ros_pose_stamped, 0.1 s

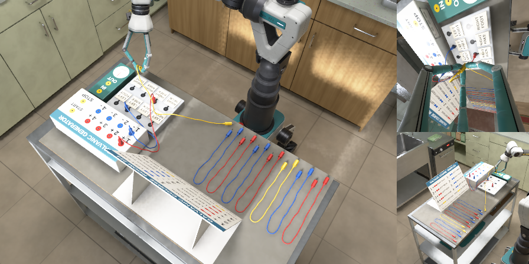R 548 -251 214, 34 20 -92, -74 67 -12, 11, tips 0 -10 198, 13 7 199, -8 5 198. Base. Camera 1078 501 1157, -41 -36 -84, -67 74 1
pose: {position: {x: 0.5485, y: -0.2505, z: 0.2145}, orientation: {x: -0.408, y: 0.891, z: 0.023, w: 0.199}}
gripper: {position: 0.0105}
thumb: {thumb_x: 0.0000, thumb_y: -0.0102, thumb_z: 0.1978}
index: {index_x: 0.0130, index_y: 0.0070, index_z: 0.1986}
middle: {middle_x: -0.0085, middle_y: 0.0053, middle_z: 0.1985}
base: {forward: 0.0000, left: 0.0000, turn_left: 0.000}

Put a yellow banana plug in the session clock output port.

pose: {position: {x: 0.5716, y: -0.3162, z: 0.2174}, orientation: {x: -0.420, y: 0.873, z: 0.012, w: 0.248}}
gripper: {position: 0.0005}
thumb: {thumb_x: 0.0000, thumb_y: 0.0030, thumb_z: 0.1929}
index: {index_x: -0.0063, index_y: -0.0040, index_z: 0.1901}
middle: {middle_x: 0.0113, middle_y: -0.0074, middle_z: 0.1897}
base: {forward: 0.0000, left: -0.0002, turn_left: 0.000}
